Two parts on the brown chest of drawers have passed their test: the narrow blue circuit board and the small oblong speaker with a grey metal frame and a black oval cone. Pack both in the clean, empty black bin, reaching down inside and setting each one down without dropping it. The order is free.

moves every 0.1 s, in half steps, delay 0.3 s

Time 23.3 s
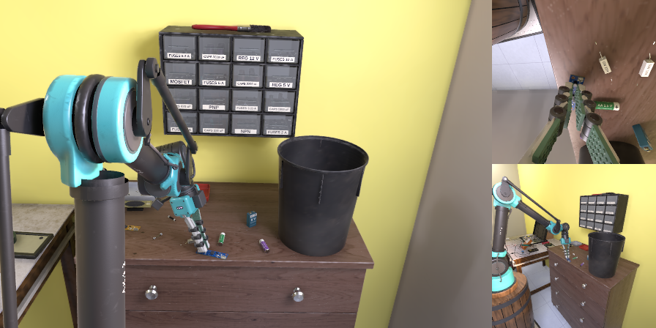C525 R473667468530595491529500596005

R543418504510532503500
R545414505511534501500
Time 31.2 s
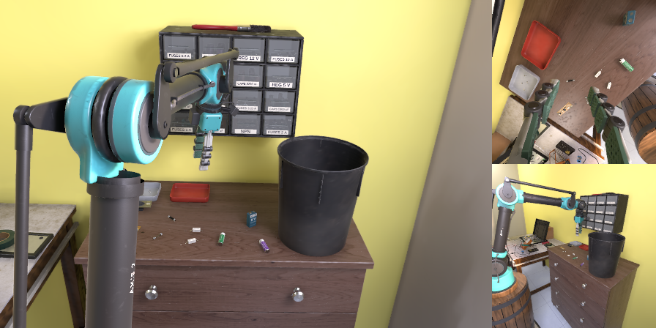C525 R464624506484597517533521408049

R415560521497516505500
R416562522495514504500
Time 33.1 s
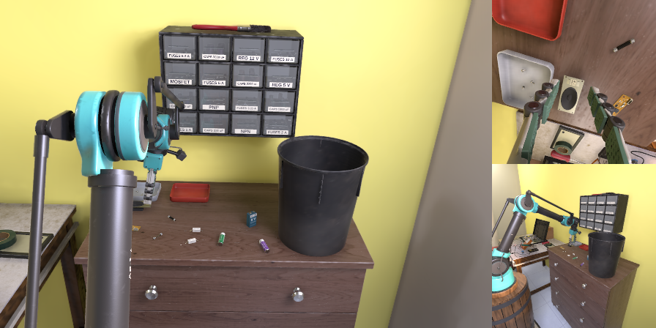C525 R427659520481598508507509401049

R490526502
R490528502
R494522499
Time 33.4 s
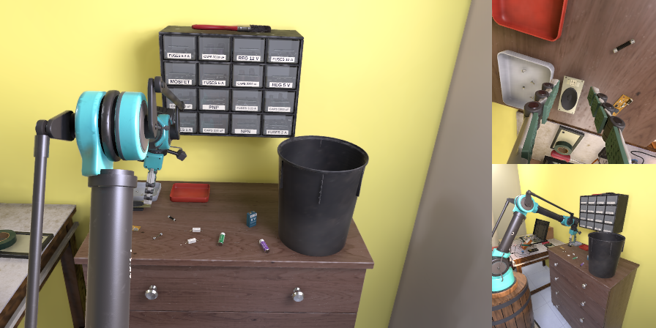C525 R427659520481598508507509401049

R496518500
R497510501
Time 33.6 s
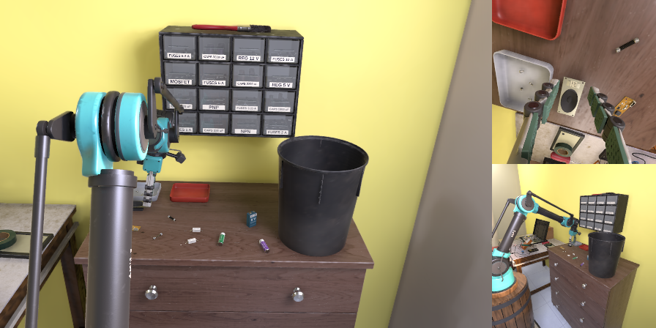C525 R426663521481598508507509401049

R500504500
hold
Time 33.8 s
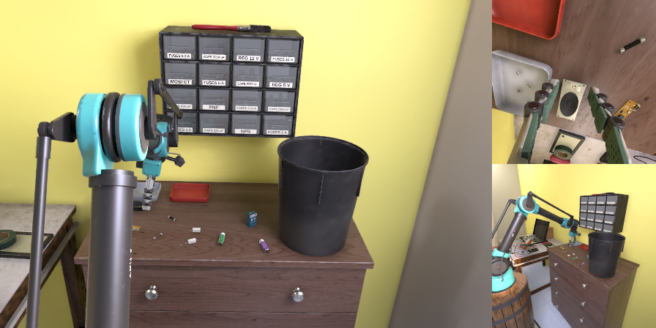C525 R425666521481598508507509401049

hold
R499496497500500500460
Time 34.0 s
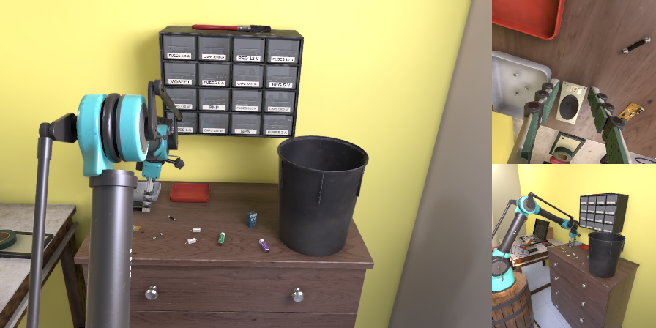C525 R425667521481598508507509401049

R499496497500500500460
R499496497500500500460
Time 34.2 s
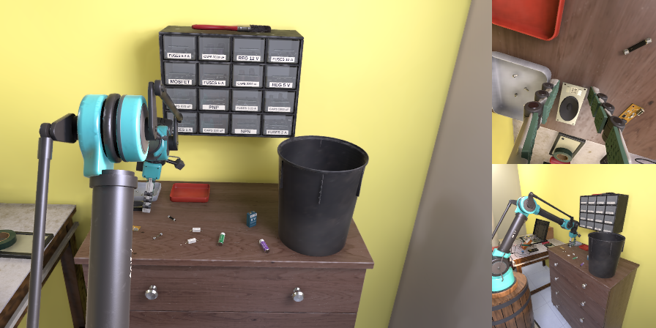C525 R425667521481598508507509401049

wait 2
R499496497500500500460
hold
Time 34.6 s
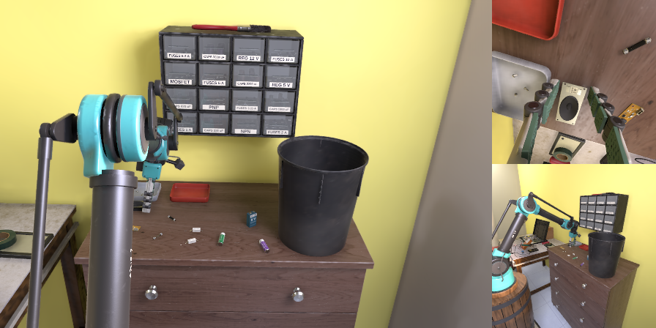C525 R425667521481598508507509401044

hold
hold
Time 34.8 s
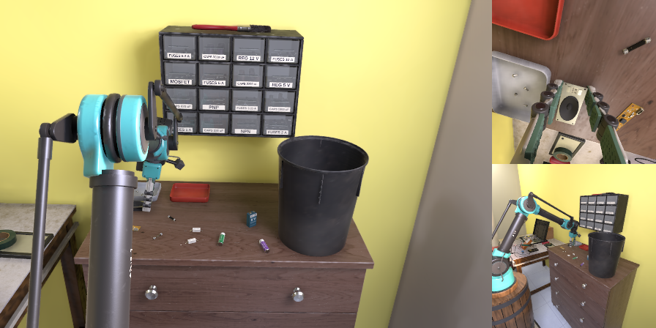C525 R425667521481598508507509401036

hold
hold
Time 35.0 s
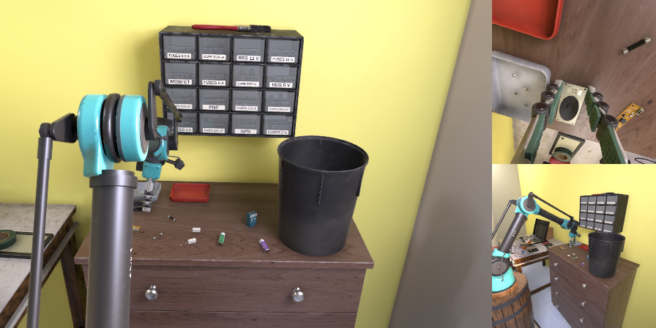C525 R425667521481598508507509401036

hold
hold
hold
R498498499
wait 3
R504480488504502500500
R510460476506502501500
R524438467509502500500
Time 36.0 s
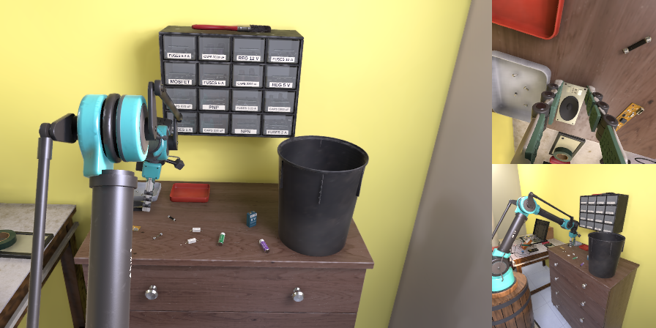C525 R425667521481598508507509401036

R539422468510502498500
R553414471510502498500
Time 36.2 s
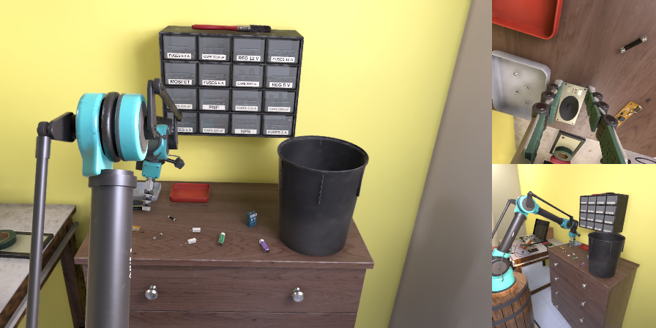C525 R426663519480598510506511401036

R565416475508500497500
R576422479505498496500
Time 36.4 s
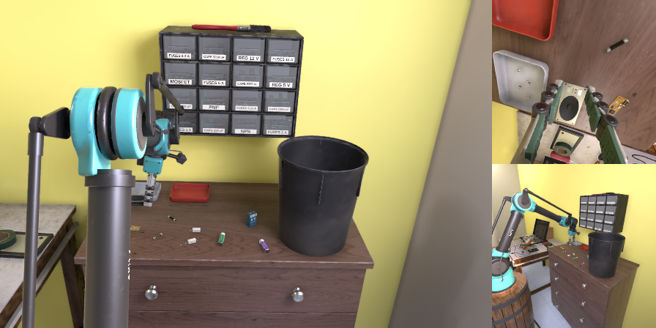C525 R430655515481597514506515401036

R583428483503496495500
R588432483500496496500
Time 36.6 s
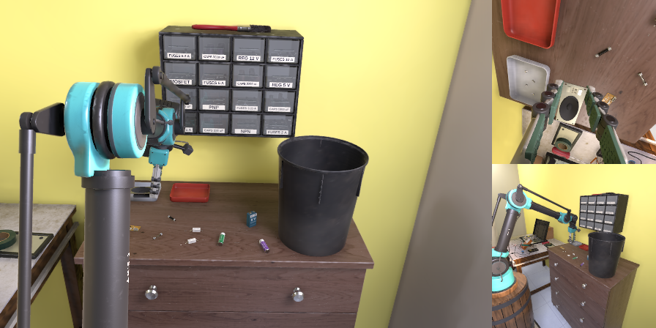C525 R437646513482597517506518402036

R590436484500496496500
R591440484498496495500
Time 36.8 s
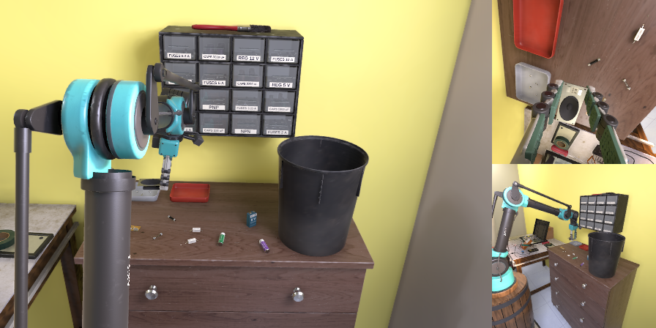C525 R446639511483597517507519402036

R592442483497496494500
R592440483497494494500
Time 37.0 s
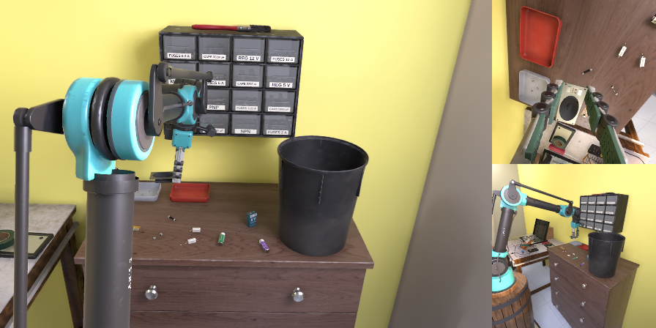C525 R456632509484597517509519402036

R591440482498494495500
R590440484498496495500
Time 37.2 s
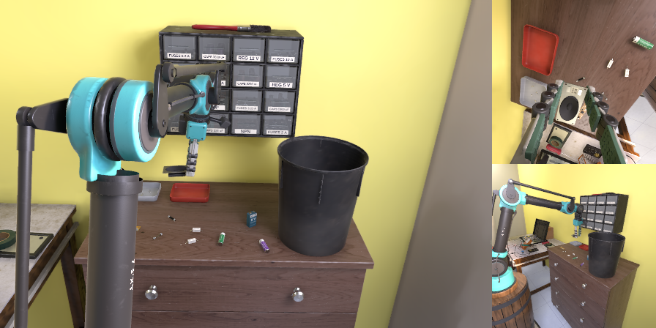C525 R467626508485598515511517402036

R590438484497496494500
R590438484497494494500
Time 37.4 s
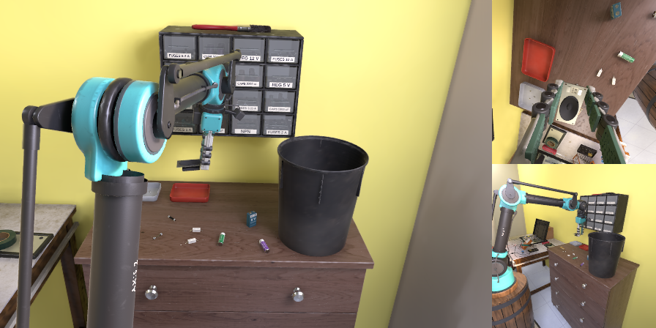C525 R477619506487598514514516402036

R591438482497494494500
R591440482497494494500
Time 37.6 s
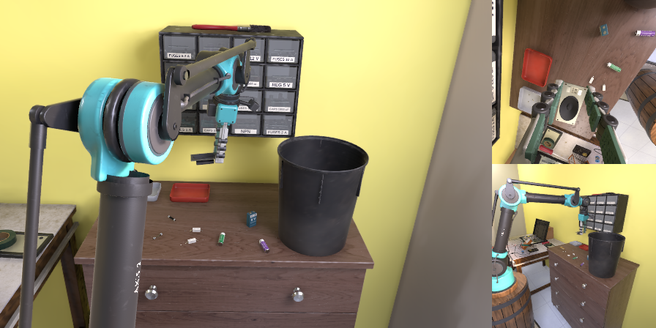C525 R487613504488599513516514402036

R591442482497494494500
R592446483497494494500
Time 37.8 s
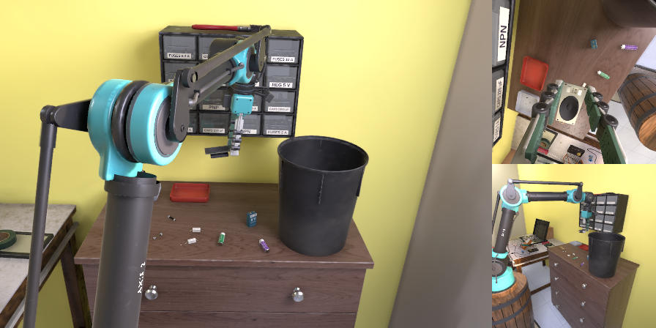C525 R497606502490599511518513403036

R594450484497494494500
R599458484497494494500
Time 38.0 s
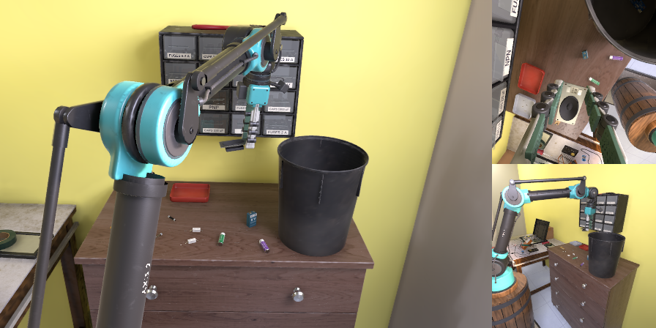C525 R507600501491599509521511403036

R602468481497494492500
R605480480496494491500
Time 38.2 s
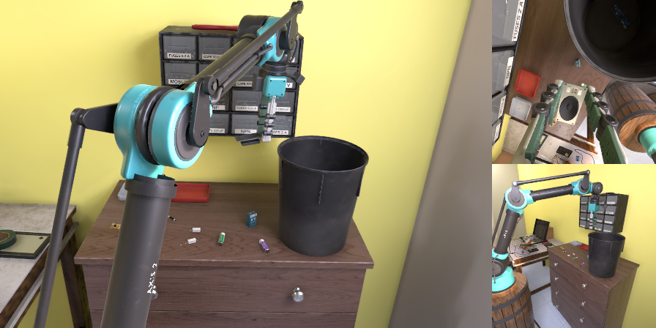C525 R518594499493599508524509403036

R602488481496494491500
R590498484497494492500
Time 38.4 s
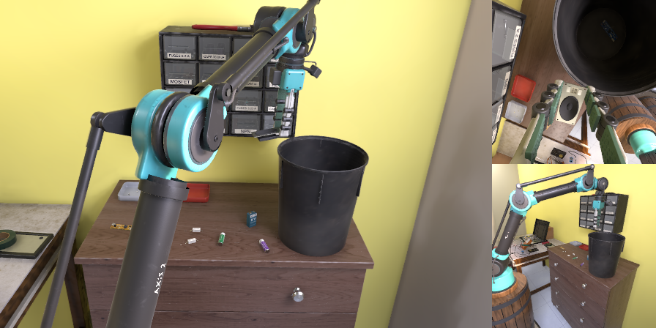C525 R529591497495600507526508404036

R573504486497496492500
R540504492
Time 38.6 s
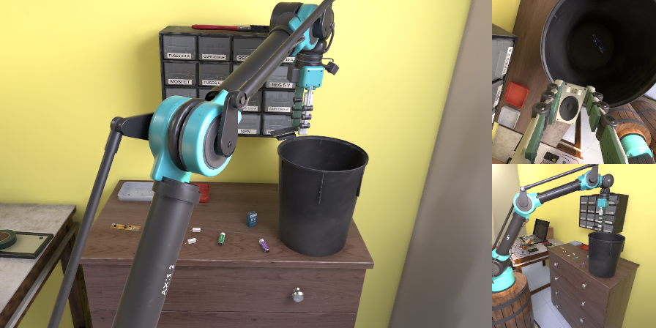C525 R541590495498600505529505404036

R512500495
hold
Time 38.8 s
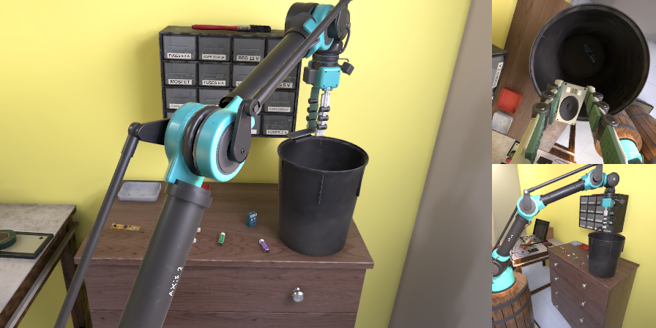C525 R549590494500600504530504405036

hold
hold
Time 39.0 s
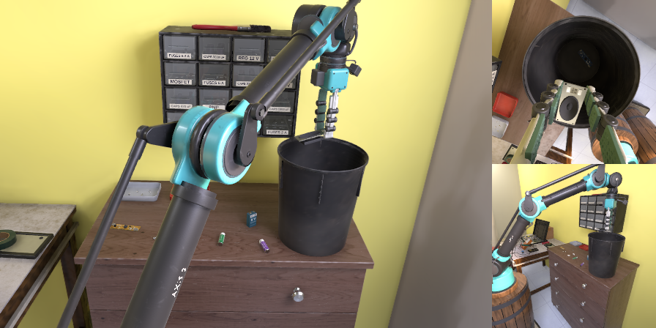C525 R551591493501600503530503405036

hold
hold
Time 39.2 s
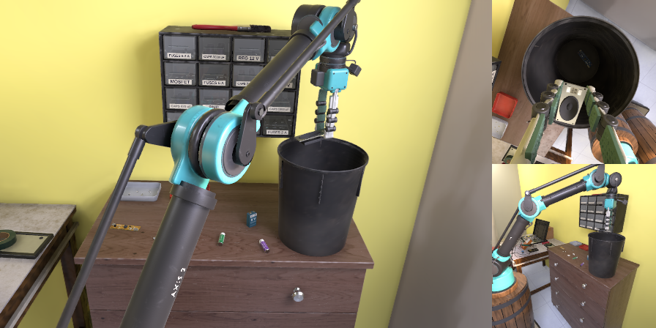C525 R551591493501600503530503405036

R494496499
hold
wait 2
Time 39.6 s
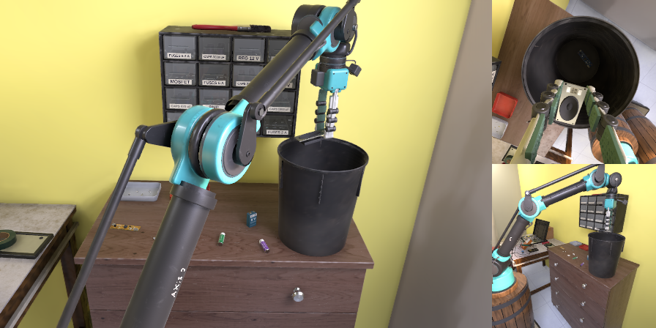C525 R551591493501600504530503405036

R500526500499498502500
R501560503
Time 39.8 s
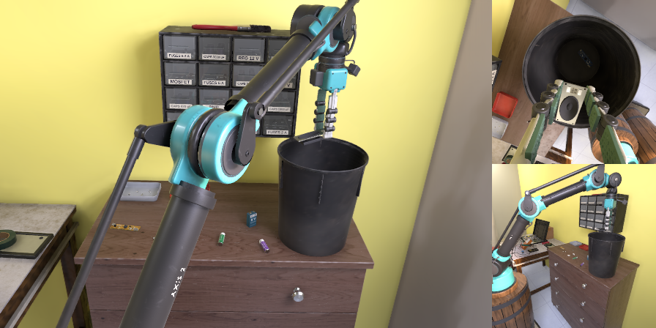C525 R551591493501600503530503405036

R502586505496500503500
R501598507
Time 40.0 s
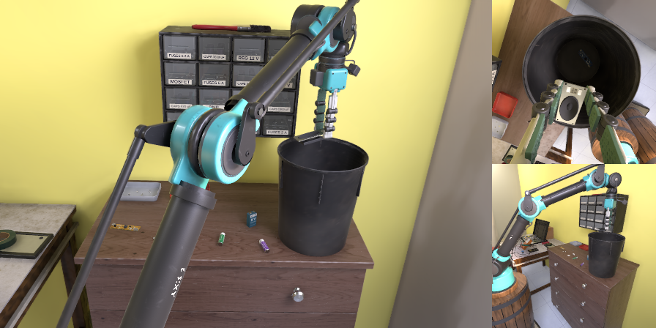C525 R551593494501600503531503405036

R501602507496500503500
R502602505
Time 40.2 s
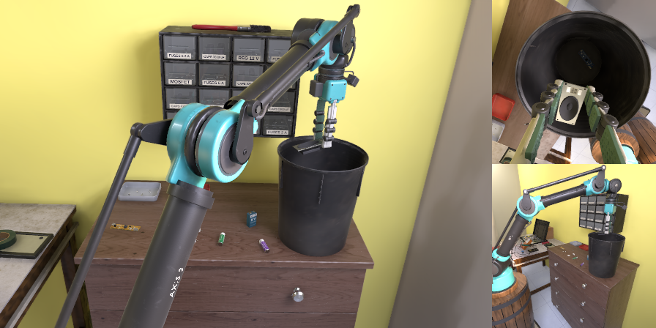C525 R551603494500600502531502405036

R503602508496500503500
R503602508496500503500
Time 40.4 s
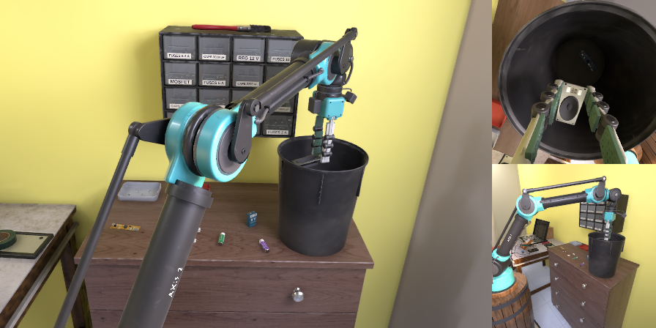C525 R552615495499600501531501405036

R503602508496500503500
R502600505496500503500
